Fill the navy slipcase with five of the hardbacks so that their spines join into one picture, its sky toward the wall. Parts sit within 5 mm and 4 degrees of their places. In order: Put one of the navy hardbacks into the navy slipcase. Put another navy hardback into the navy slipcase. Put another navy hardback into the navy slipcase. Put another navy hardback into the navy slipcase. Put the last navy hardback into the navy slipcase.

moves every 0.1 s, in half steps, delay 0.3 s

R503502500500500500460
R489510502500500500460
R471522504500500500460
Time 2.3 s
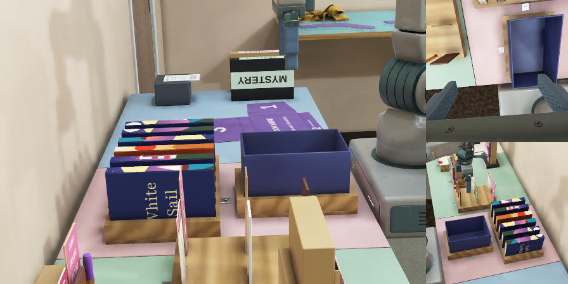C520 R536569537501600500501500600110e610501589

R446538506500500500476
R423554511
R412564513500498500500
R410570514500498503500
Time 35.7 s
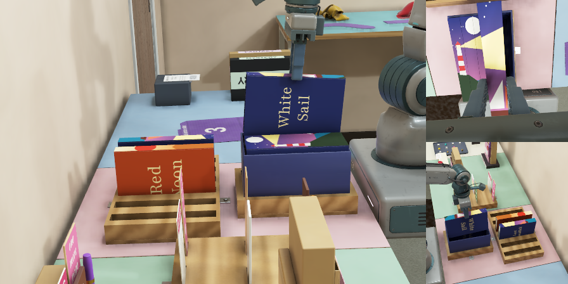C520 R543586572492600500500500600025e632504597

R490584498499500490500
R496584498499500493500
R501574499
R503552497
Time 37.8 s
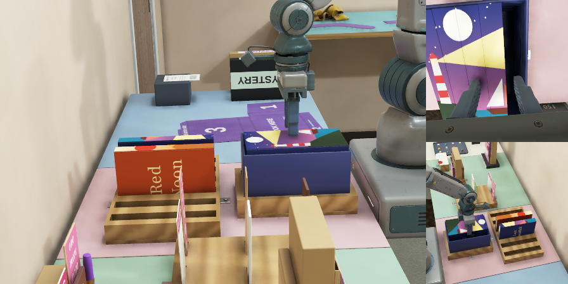C520 R540612571500600499497501600045e611501590

R438478500500394500500
R439490502501394501500
R442498502501394501500
R442500502500394500500
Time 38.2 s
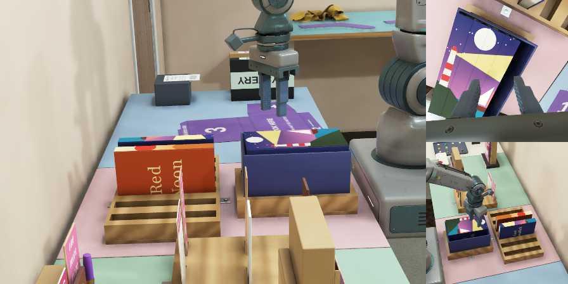C520 R530602571501600499443501582045e608501590

R442502502500394500500
R443502500501394501500
R443502500501394501500
R441502500500392500500
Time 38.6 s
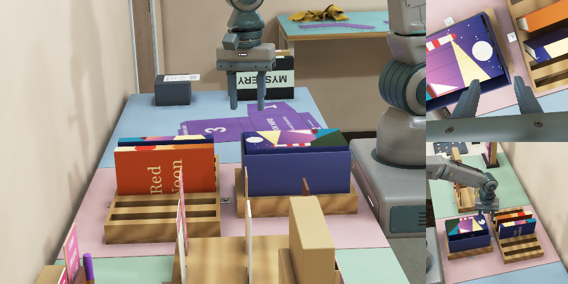C520 R517601571502600499402502519045e596502586

R439502502499394501500
R438502503499398501500
R439502502499402501500e425526492
R441502500500414500500
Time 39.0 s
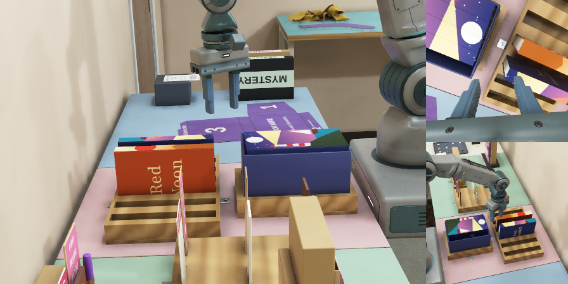C520 R504601571502600500417502444045e585504584

R448502499501430501500
R460502501500452503500
R474502502499470501500
R487500501500484500500
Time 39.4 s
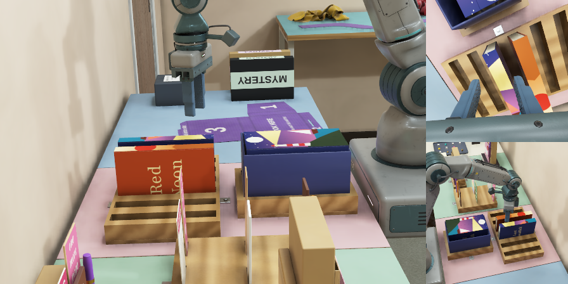C520 R490601571502600500474500404045e573508583

R497500500
hold
hold
R487518501
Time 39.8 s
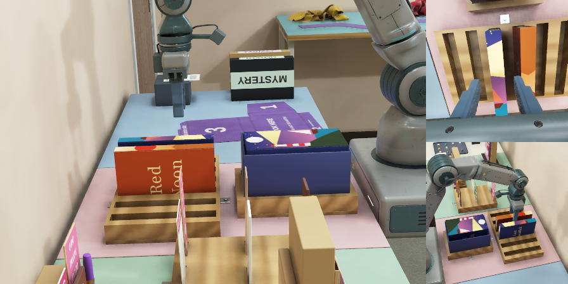C520 R483602572501600500500500400045e567511584

R473538500
R467556500499500501500
R472560499e437538509
R486552499e445534517
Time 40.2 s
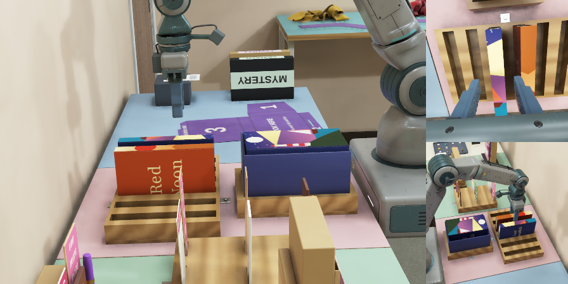C520 R482603572501600500500500400045e566511584

R494538500e458528519
R500518500e471520513
hold
hold
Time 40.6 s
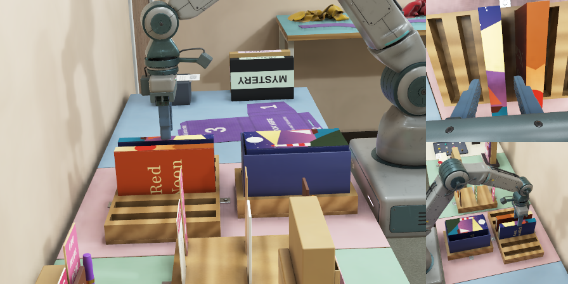C520 R476614571501600500500500400045e557517585

R504500499500500500460
R504500499500500500460
R503500500500500500469
hold
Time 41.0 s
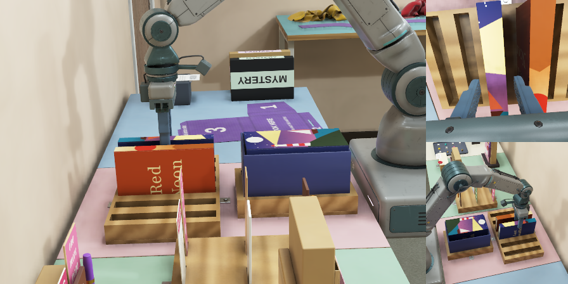C520 R476617572500600500500500400045e556517587

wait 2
R503482500
R503460500
R503430500
R503406500
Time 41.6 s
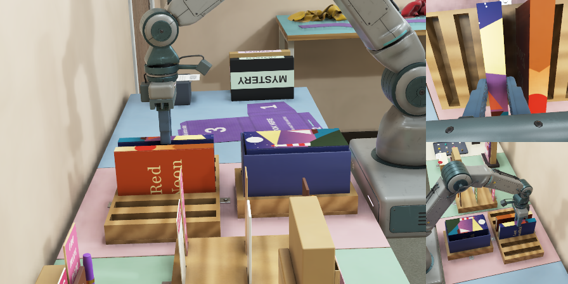C520 R476616571501600500500500400025e556517587

R503392500
R506392500
R518396502501504501500
R535406503501512501500
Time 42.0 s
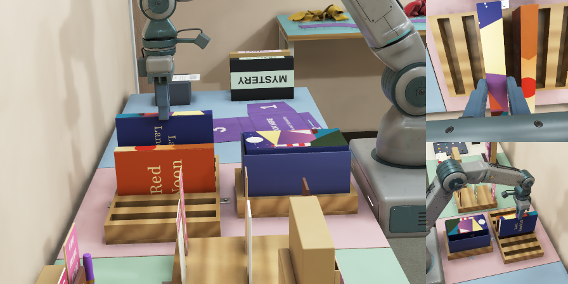C520 R476600571501600500500500400025e560515588

R559436505500544503500
R576468509498578504500
R579490509497596503500
R573496506499598501500
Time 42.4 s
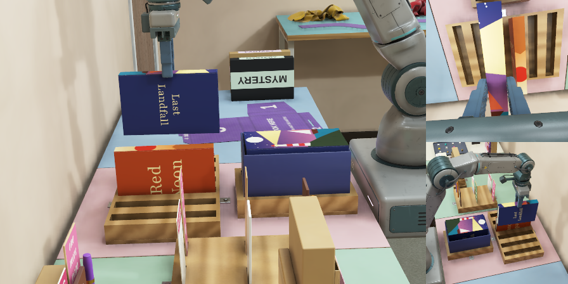C520 R479582572500600500496500400025e568510588

R565500506499598501500
R563500507497598503500
R563500507497598503500
R561498507496598501500
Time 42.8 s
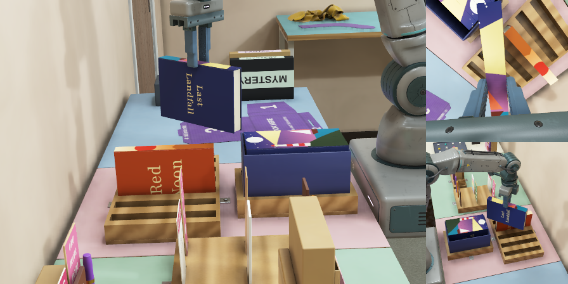C520 R496578573498600500430499429025e585504587

R559498505496598501500
R559498505496598501500
R561500507497598503500
R561500507494598503500
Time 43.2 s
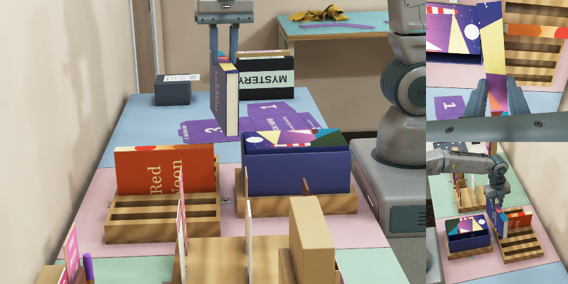C520 R508578575496600500400496493025e598502588

R562498506494600503500
R565498506494598503500
R568500506494594503500
R569502507493588501500
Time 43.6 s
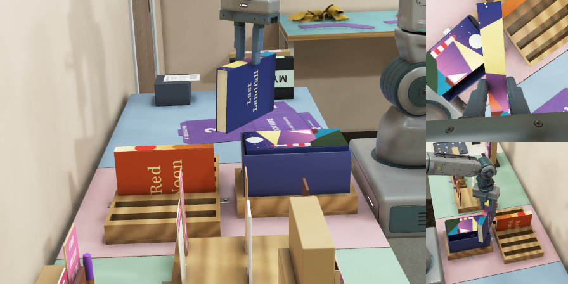C520 R521578576495600500421496562025e611501589

R563504507496576501500
R556506505496560501500
R544506503497536500500
R531504504499516501500
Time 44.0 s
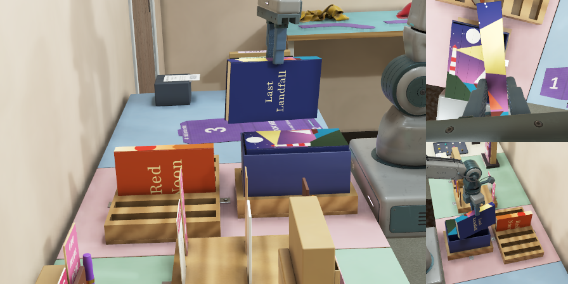C520 R534578578493600500478499597025e626502589

R515502502
R508500500500500500500
hold
hold
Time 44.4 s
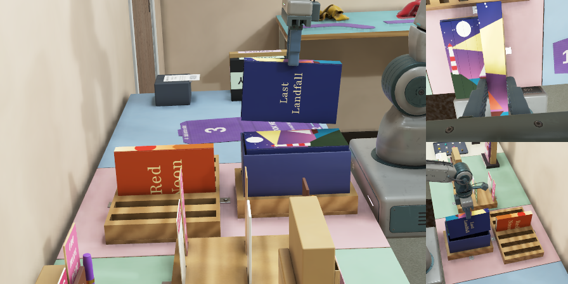C520 R542580579493600500501500600025e636505588

R501510499
R503520497
R503520494
R503514492
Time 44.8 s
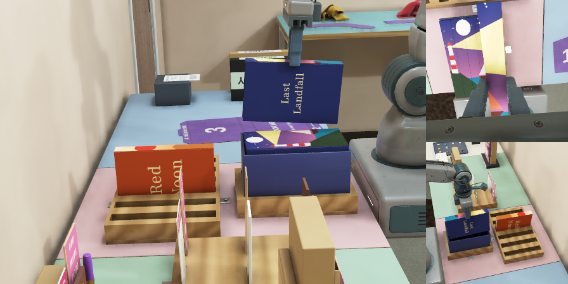C520 R542580579493600500501500600025e636505588

R503512494
R504514499
R507516499
R508520500
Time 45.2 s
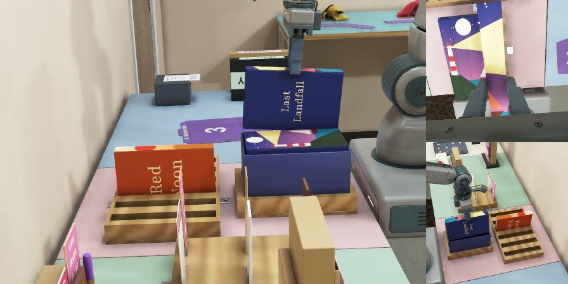C520 R543584577493600500500500600025e635504588

R501532501499500496500
R494548503499500490500
R490570501499500487500
R493584501501500489500
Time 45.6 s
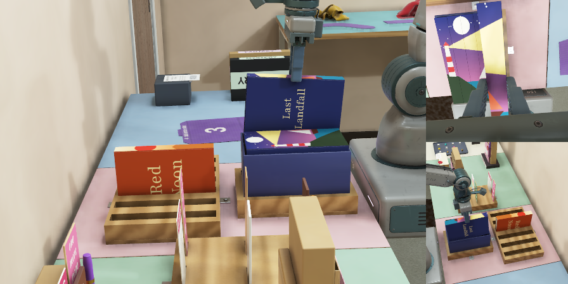C520 R543588577493600500500500600025e635504588

R496582501
R500572500
R504550499
R506530500
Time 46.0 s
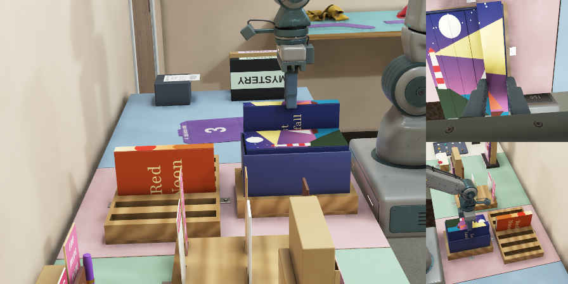C520 R541604578501600500501500600025e622502588

R503512500
hold
hold
R503502500500500500520
